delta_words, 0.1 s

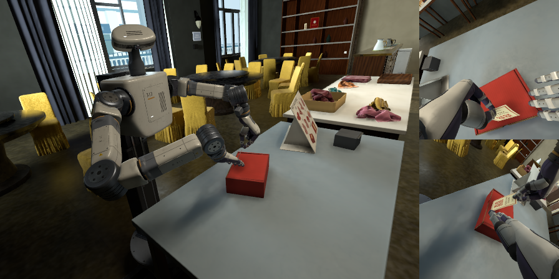R 9 459 676, -4 100 -7, 48 9 87, 30, tips 56 104 74, 27 143 97, 4 153 102, -17 145 98, -40 123 85. L 121 408 840, -36 93 9, -92 -37 13, 0, tips 16 -40 124, 18 -49 125, 6 -45 63, -10 -43 56, -22 -41 51. Base. Camera 597, -3 40 92, 100 8 0

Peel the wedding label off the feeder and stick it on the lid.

R right 4 down 6 away 11 tipaway 0 open 1t500500500i500500500m500500500r500499501l500500500 L right 5 down 12 near 2 tipaway 0t504485494i503516492r500501500l500500501 B500500500
